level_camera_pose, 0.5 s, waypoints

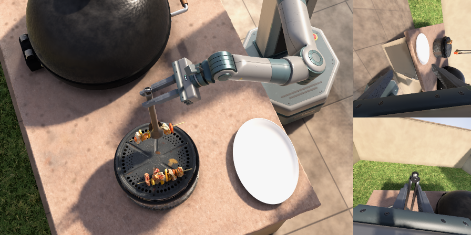R -169 1490 614, -88 42 -20, -22 0 98, 27. L 717 1768 671, -70 71 -11, -70 -71 -11, 128. Camera 2080, -5 94 35, 100 5 0
R458872404412542480478500598027 L679942418430571489430429489128

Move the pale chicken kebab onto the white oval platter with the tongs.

R501869393438542433427500568018
